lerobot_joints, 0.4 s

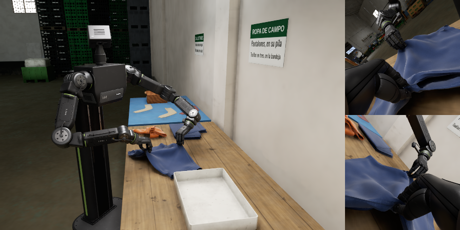R joints 12 36 -46 112 53 -40 -24, 397 -25 887, 13 28 -95, 40 86 31, 0, tips 14 27 104, 18 41 105, 4 39 106, -10 39 103, -24 40 92. L joints 55 37 -76 63 121 -70 -98, 503 153 886, -5 -20 -98, 26 94 -21, 0, tips 12 -28 106, 18 -40 105, 3 -40 106, -11 -39 103, -24 -40 92. Torso joints 827. Base. Camera 1195 -1057 1470, -50 82 -28, 86 52 -1
{"right_j1.pos": 11.6, "right_j2.pos": 36.3, "right_j3.pos": -45.8, "right_j4.pos": 112.4, "right_j5.pos": 53.0, "right_j6.pos": -40.3, "right_j7.pos": -24.4, "right_grip.pos": 0, "right_thumb_x.pos": 14.2, "right_thumb_y.pos": 27.4, "right_thumb_z.pos": 104.5, "right_index_x.pos": 18.0, "right_index_y.pos": 41.5, "right_index_z.pos": 105.3, "right_middle_x.pos": 3.9, "right_middle_y.pos": 39.3, "right_middle_z.pos": 105.9, "right_ring_x.pos": -10.3, "right_ring_y.pos": 38.7, "right_ring_z.pos": 102.6, "right_little_x.pos": -23.7, "right_little_y.pos": 39.8, "right_little_z.pos": 92.0, "left_j1.pos": 55.4, "left_j2.pos": 36.7, "left_j3.pos": -75.8, "left_j4.pos": 62.6, "left_j5.pos": 120.9, "left_j6.pos": -69.7, "left_j7.pos": -98.0, "left_grip.pos": 0, "left_thumb_x.pos": 11.6, "left_thumb_y.pos": -27.9, "left_thumb_z.pos": 105.5, "left_index_x.pos": 17.6, "left_index_y.pos": -40.5, "left_index_z.pos": 105.0, "left_middle_x.pos": 2.7, "left_middle_y.pos": -40.2, "left_middle_z.pos": 106.2, "left_ring_x.pos": -10.9, "left_ring_y.pos": -38.9, "left_ring_z.pos": 102.6, "left_little_x.pos": -23.5, "left_little_y.pos": -39.5, "left_little_z.pos": 91.6, "t1.pos": 827.3, "forward.pos": 0.0, "left.pos": 0.0, "turn_left.pos": 0.0}

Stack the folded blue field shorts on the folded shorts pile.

{"right_j1.pos": 11.7, "right_j2.pos": 36.8, "right_j3.pos": -45.4, "right_j4.pos": 113.3, "right_j5.pos": 53.6, "right_j6.pos": -40.6, "right_j7.pos": -24.0, "right_grip.pos": 0, "right_thumb_x.pos": 17.2, "right_thumb_y.pos": 61.1, "right_thumb_z.pos": 87.5, "right_index_x.pos": 15.1, "right_index_y.pos": 23.2, "right_index_z.pos": 96.1, "right_middle_x.pos": 4.7, "right_middle_y.pos": 28.6, "right_middle_z.pos": 100.3, "right_ring_x.pos": -10.2, "right_ring_y.pos": 38.5, "right_ring_z.pos": 102.5, "right_little_x.pos": -23.4, "right_little_y.pos": 40.4, "right_little_z.pos": 91.9, "left_j1.pos": 55.6, "left_j2.pos": 37.6, "left_j3.pos": -75.4, "left_j4.pos": 64.0, "left_j5.pos": 121.2, "left_j6.pos": -69.5, "left_j7.pos": -97.1, "left_grip.pos": 0, "left_thumb_x.pos": 17.6, "left_thumb_y.pos": -64.5, "left_thumb_z.pos": 86.9, "left_index_x.pos": 15.9, "left_index_y.pos": -23.5, "left_index_z.pos": 96.3, "left_middle_x.pos": 5.0, "left_middle_y.pos": -29.3, "left_middle_z.pos": 100.2, "left_ring_x.pos": -10.7, "left_ring_y.pos": -38.8, "left_ring_z.pos": 102.3, "left_little_x.pos": -23.5, "left_little_y.pos": -39.4, "left_little_z.pos": 91.6, "t1.pos": 827.2, "forward.pos": 0.1, "left.pos": 0.2, "turn_left.pos": 0.0}
